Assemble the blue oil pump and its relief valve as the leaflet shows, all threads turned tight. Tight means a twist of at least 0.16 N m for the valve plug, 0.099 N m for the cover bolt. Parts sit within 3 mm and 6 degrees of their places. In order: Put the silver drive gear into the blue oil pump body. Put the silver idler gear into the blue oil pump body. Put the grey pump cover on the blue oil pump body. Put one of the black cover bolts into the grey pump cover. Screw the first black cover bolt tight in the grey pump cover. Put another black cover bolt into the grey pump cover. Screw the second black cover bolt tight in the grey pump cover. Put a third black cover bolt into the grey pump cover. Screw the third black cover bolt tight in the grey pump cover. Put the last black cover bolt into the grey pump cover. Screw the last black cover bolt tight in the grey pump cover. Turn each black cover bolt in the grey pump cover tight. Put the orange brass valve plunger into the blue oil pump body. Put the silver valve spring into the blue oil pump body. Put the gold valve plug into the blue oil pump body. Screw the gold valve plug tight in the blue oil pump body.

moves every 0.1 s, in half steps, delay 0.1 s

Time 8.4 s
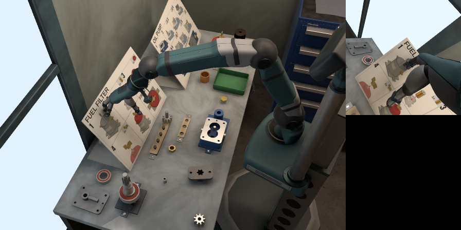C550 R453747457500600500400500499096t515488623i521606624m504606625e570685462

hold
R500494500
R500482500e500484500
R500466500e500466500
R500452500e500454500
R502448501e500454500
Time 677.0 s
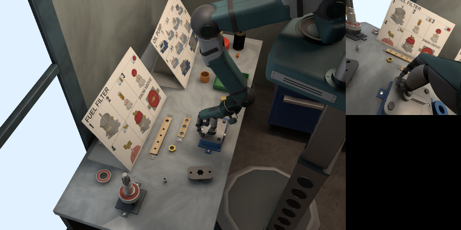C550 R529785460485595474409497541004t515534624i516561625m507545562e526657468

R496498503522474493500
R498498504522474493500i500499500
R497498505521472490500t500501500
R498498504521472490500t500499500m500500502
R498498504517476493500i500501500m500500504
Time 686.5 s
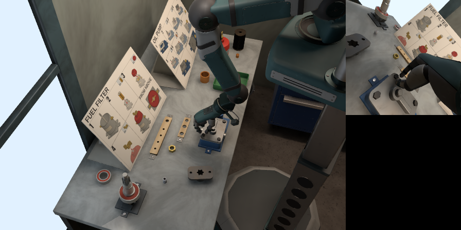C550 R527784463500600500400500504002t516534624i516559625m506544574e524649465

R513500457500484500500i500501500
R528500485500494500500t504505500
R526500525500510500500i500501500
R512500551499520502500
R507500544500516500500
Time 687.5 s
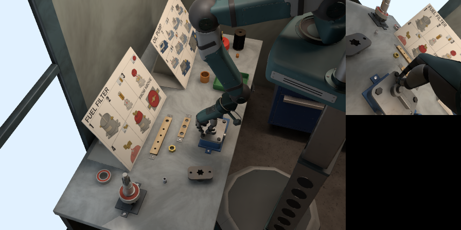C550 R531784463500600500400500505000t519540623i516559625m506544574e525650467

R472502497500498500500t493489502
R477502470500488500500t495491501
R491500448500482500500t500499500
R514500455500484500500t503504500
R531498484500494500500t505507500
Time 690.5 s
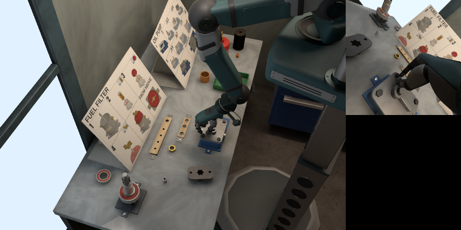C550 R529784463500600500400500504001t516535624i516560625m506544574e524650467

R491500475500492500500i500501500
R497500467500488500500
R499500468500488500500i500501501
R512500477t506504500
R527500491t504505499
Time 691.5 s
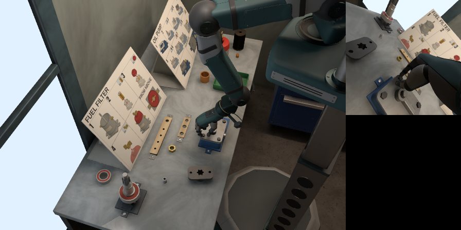C550 R530784460500600500400500502005t516534625i516565627m506544574e524650465

R475502509i500494498
R476500490500496500500t497497500i500498499
R491500475500492500500t499499500i500501500
R498500470500488500500
R500500469500490500500t504502500
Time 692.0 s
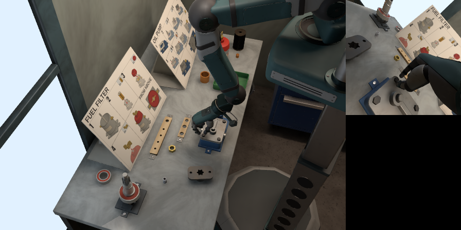C550 R527785460500600500400500502004t512532624i516559625m506544574e524649464

R512500477499492502500t506504499
R527500491499498502500t505505499
R524500510500504500500t501502500
R511500526500510500500t499500500
R503500533500512500500
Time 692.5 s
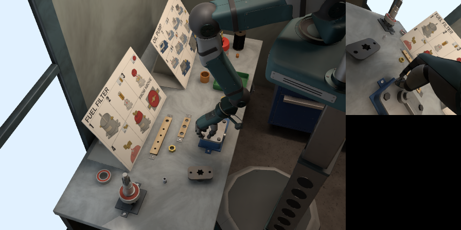C550 R530784457500600500400500497002t517534624i516560625m506544574e524651461

R504502536501512498500i499498500
R489506526i499497500
R473506509i499498500
R476502490500496500500t498497501i500499500
R491498475500492500500
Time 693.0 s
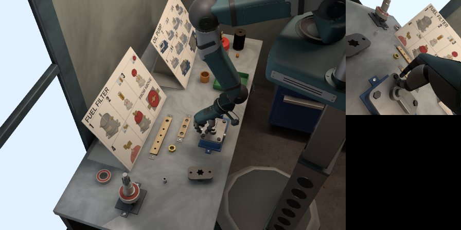C550 R527785462500600500400500504002t516534624i516560626m506544574e524649466

R499500468500488500500
R500500469500488500500
R514502478t505504500
R527500491t504505499
R524500510500504500500t501502500
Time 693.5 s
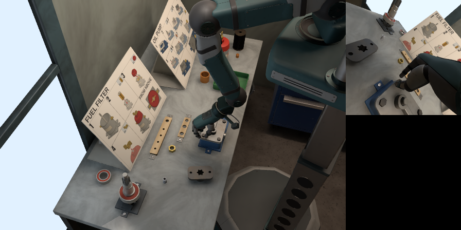C550 R529785456500600500400501496003t515533625i516559626m506544574e524650460

R511500526500510500500
R503500533500512500500t499499500
R506502537500512500500
R506508528
R506508514501504498500
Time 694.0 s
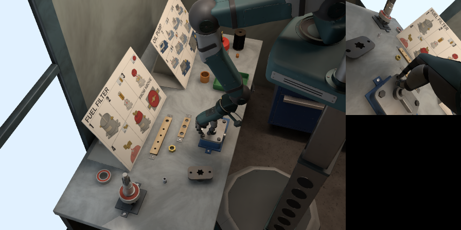C550 R530784462499600500400499504000t517537624i516560626m506544574e525650466

hold
Rt496493502
R505500503t495492502
R504490502t494491502
R504476500t493490502
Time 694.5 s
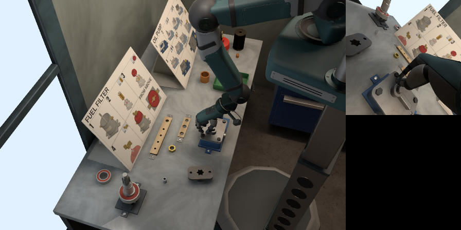C550 R530784463500600500400500505000t519539623i516559626m506544574e525650467

R504464500t493490502
R504458500t496491501
R503464499t499496500
R500474500t502501500
R498486499t503504499
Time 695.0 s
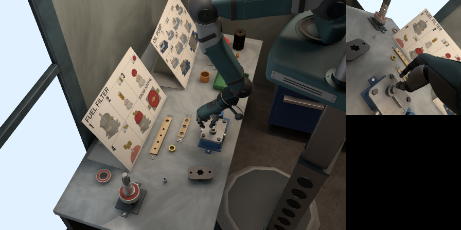C550 R531776463500600500400500505008t512529625i516559626m506544574e524643467

Rt503504499
hold
hold
Ri500501500
Rt500496501i499507501
Rt500482503i499522503
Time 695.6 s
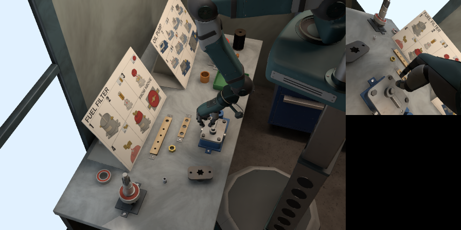C550 R531774463500600500400500505005t515532624i515561626m506544574e524641467

Rt500466501i499536500
Rt501463498i500536496
Rt501472496i501524495
Rt500485497i501511497
hold
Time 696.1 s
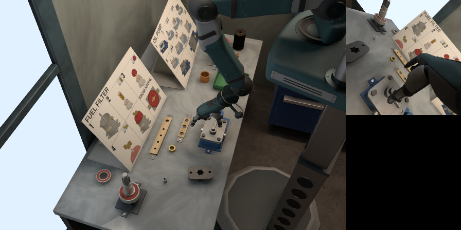C550 R531774463500600500400500505070t515489623i515605624m506544574e524641467

hold
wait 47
R502480501t500510502i500484501
R502466505504498500500t500512501i500482497
R505482521512490502500t500513500i500485493
R511514535522482505500t500510496i501487483
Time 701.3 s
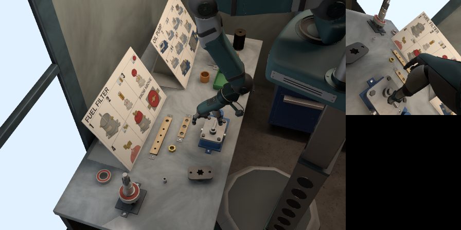C550 R531770464500600502400500503053t515498625i515588622m506544574e524637469

R514536543529478506500t500510491i501489487
R512542547531476505500t501512484i501490492
R512542547532478503500t501511486i501490498
R513542545530480502500t501511491i501489500
R514542543530480502500t501510497i501495500
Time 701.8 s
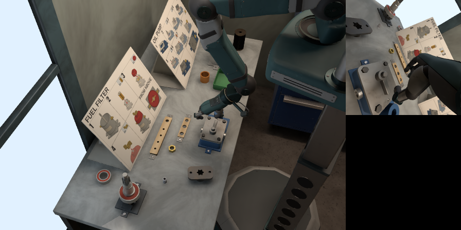C550 R534778474494597524401497485028t516515610i517572608m506544574e525648476

R514540539529482501500t501512499i501496500
R508534524518490500500t500503500i500498499
R503528511507496499500t499503498i501491496m500500498
R501516503t500501500i500499500m500499500
Rt501503500
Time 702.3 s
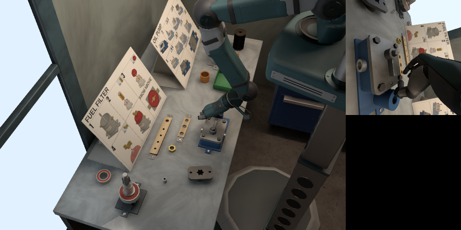C550 R536788483489591541404500473010t517527606i518561606m506544573e529660482

Rt501504499i500498500m499500500
Rt500502500i499501501m500501500
R500500500i500502501
R499504502t500499501m500500501
R499506502i500501500
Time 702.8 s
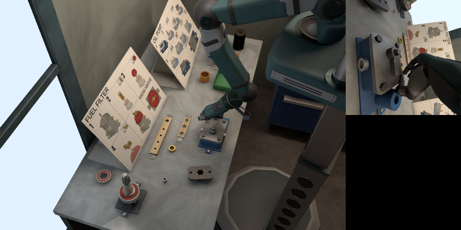C550 R536788483489591541404501473008t517530606i518564608m506544574e529660482

hold
R500502500
hold
hold
Rt500505500i500495500
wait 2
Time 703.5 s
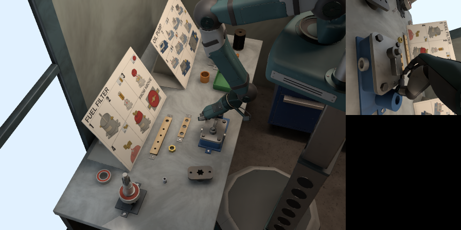C550 R536789483489591541404500473005t518532607i518562608m506543574e529660482

Ri500495501
Rt500500499i500497499m500500499
Rt501508494i502490494m500500497
Rt502516490i503484489
Rt503518489i504482488m500500497
Rt503520488i504480487m500500497
Rt502520488m500500497
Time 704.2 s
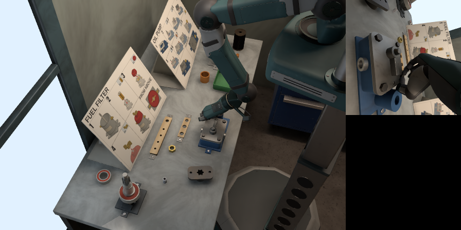C550 R535789483489591541404500473001t518535605i519559607m506543571e529660482

Rm500500497
Rm500500497
hold
R502502501500502500500m500500497
R502502501494510499500
R501502503486518497500
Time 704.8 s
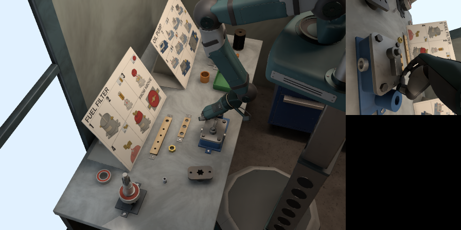C550 R535789483489591540404500474001t517535606i518559608m506544565e529660482

R501502503479524496500m500501498
R501502503477528497500
R503502504477530497500
R503502504478530500500
R503502504478530500500
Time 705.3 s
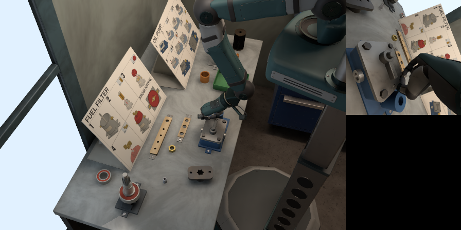C550 R536789482499597524400500496001t517535606i518559608m506545563e529656485

R503502504479530501500
R503502504478530502500
R503504504478532504500
R503504504479532505500
R503504504479532505500
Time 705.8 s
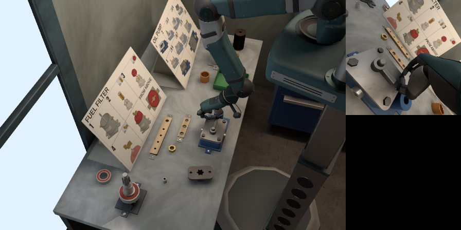C550 R536789482501600506402500522001t517535606i518559608m506545563e529656488

R504504502481532506500
R505504503480532508500
R505504503483528507500
R504504502487522504500
R504504502492512503500
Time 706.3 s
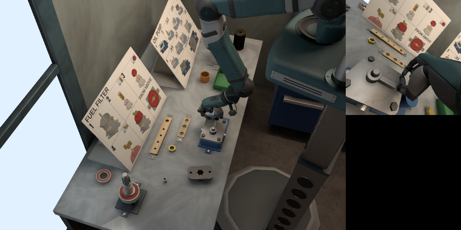C550 R536789482495599490411500545002t515535607i518559608m506545563e530657490

hold
hold
R500500500500500500500
hold
Rt507521487
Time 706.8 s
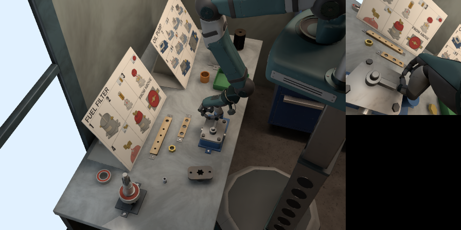C550 R536789482494599488412500548002t515535607i518559608m506545563e530657489

hold
Rt506518489i504482488
Rt503508496i502492496
Rt500499500i500501500
Rt500497500i500503500
Rt500495500i499505500
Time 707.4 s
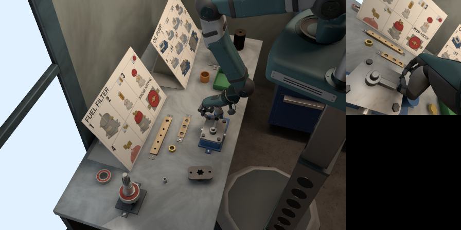C550 R536789482494599488412500548003t515534606i519560608m506545563e530657489

Rt500495501
Rt501498500i499503500m500499504
Rt502499500m500499507
Rm500499507
Rt502500500m500500506
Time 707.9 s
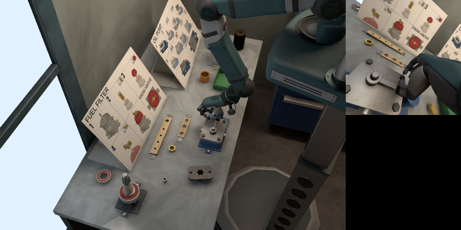C550 R536789482494599488412500548009t516529607i517564608m506543569e530657490

Rm500500504
hold
R500498500m500500502
R502484501
R504466502
R504464493504492500500
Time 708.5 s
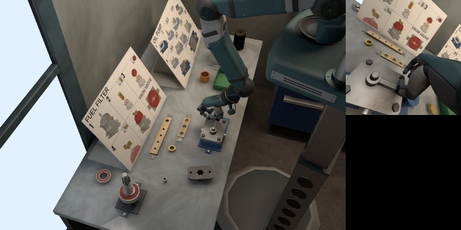C550 R536787482494599488412500548009t517530607i517565608m506543574e530654490

R505472482512478499500
R506482476518470500500
R505490473520466501500
R505494473518468500500
R505496473518468500500
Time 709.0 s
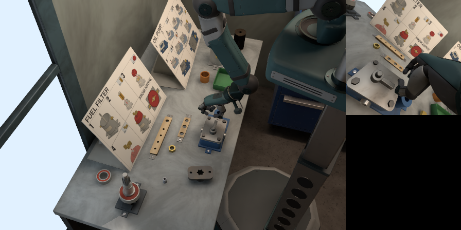C550 R537781478495600500404495528009t517530607i517565608m506543574e527652484

R506498471517468502500
R506500471519466503500
R508498472519466503500
R507498474519468503500
R507498474519468503500
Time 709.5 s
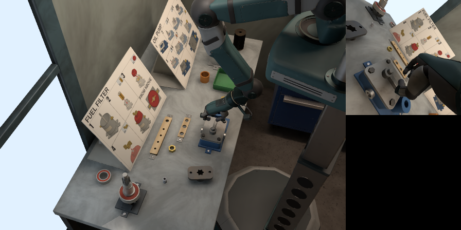C550 R539780472491599514400491498009t517530607i517565608m506543574e526655475

R507498474519468503500
R508498472519468503500
R507500474519468503500
R508500475521468504500
R507498474520468506500
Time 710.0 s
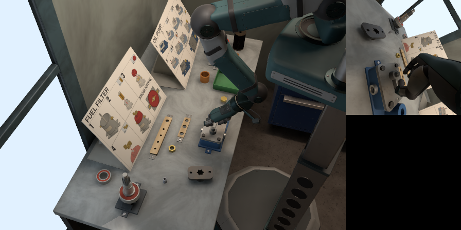C550 R540780466482595527406492468009t517530607i517565608m506543574e526658465

R509498473520468506500
R508500475520468506500
R508500475520468506500
R508500475519468507500
R508502475519468507500
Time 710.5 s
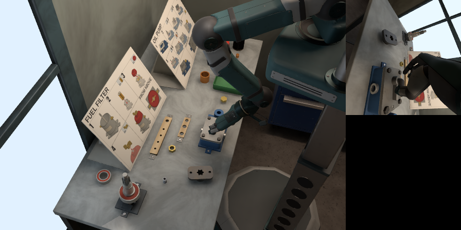C550 R542779460468587537419495441009t517530607i517565608m506543574e527662455

R507508477519470507500
R506522480515476506500
R506536488512482504500
R504538493505490503500
R502534496
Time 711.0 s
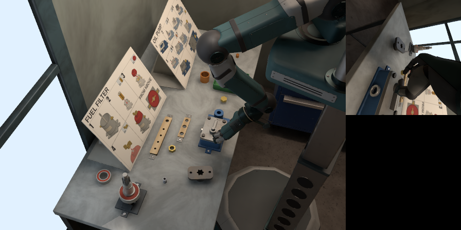C550 R543784455455580540434500425009t517530607i517565608m506543574e531669449

R501520498
R500508500
hold
hold
R500502500
R500506500
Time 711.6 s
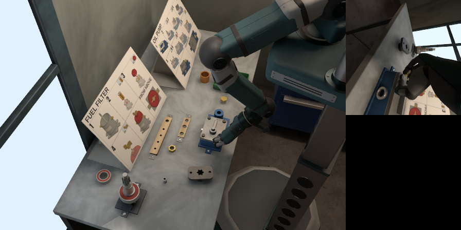C550 R543788455455580540434500425009t517530607i517565608m506543574e532671449

hold
hold
Rt501500500i500499499
hold
Rt501505500
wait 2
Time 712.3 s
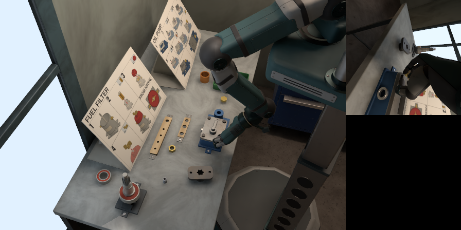C550 R543788455455580540434500425006t517533606i518565608m506543574e532672449

hold
hold
Rt501497500
Rt501500499i501496499m500500499
Rm500500498
hold
Rm500500498
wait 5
R501500503495508493500
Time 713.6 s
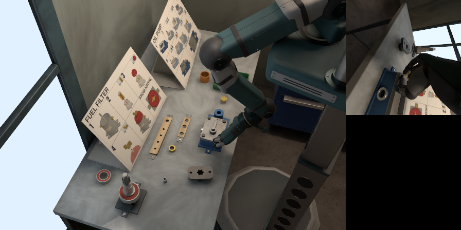C550 R543788455455580540434500425005t518533605i518564607m506543571e532672449

R501500503487516486500
R500500504482524482500
R498500504479528480500
R498500504482524486500t500502500i500497499
R500500500490512493500t500503499i500497499
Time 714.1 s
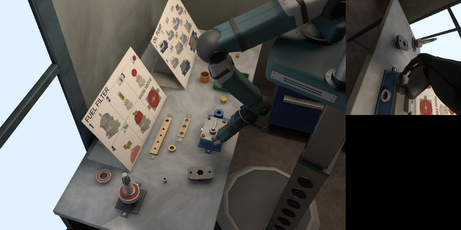C550 R543789455473590534421500438003t518534605i518561607m506543571e529666451

R500500500m500501499
Rt500503499i500496499
R500500500t501504499i501496499m500500498
R500500500495506497500i501495498m500500497
R499502502490514493500t500505498i501494497
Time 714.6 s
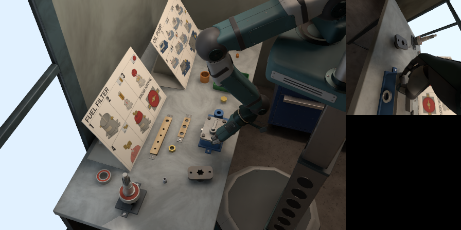C550 R543789455476592532419500441002t518535605i518561607m506544569e529665451

R498502504485522490500t500506498i501493497m500500498
R498502504481528488500m500501498
R498502504479532489500t501507497i502492497
R498502504478532491500t501508497i501491496m500500499
R498502504478532491500t501508496
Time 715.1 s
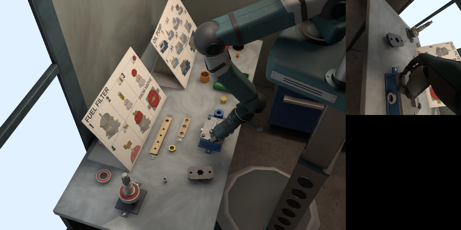C550 R543789455491597521408500462002t517535606i518561607m506545566e527661454

R498502504479532493500t501509496i501490495m500500501
R498502504478534495500i502490495m500500501
R501502503478534495500t502510495
R501504503479530496500t502511494i502490494
R501504503483526498500i502489494
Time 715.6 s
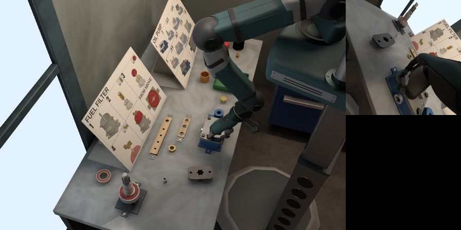C550 R544789455499600505401500487001t517536606i518560607m506544566e527660457

R499502502489516499500t503512494
Ri502488494
hold
Rt503513493i503487493m500500499
Rt503513493i503488493
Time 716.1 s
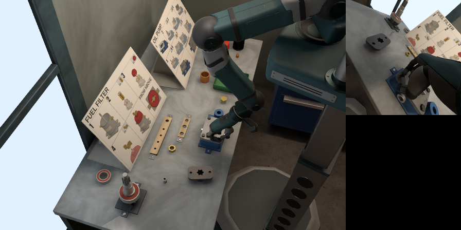C550 R544789455500600498400500496001t517536605i518560607m506544566e527661458

Rt501506497i500494497
Rt500499500i496501500m500500501
Rt500497501i497503500m500500501
Rt501496501i499504500
hold
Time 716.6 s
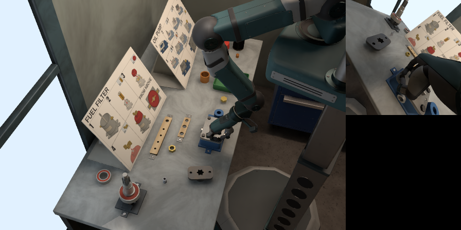C550 R544789455500600498400500496004t516533606i518562607m506544567e527661458

Rt500498500m500500501
Rt501498500m500499504
Rm500499505
Rm500500505
Rm500500504
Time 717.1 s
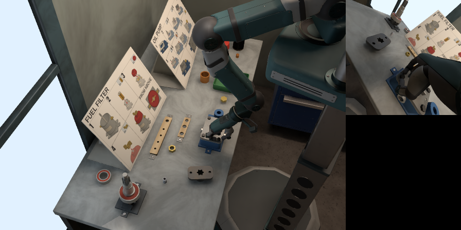C550 R544789455500600499400500496008t517530606i518563607m506543572e527661458

Ri500501500
hold
R500486500
R502466501
R506456514503500506500
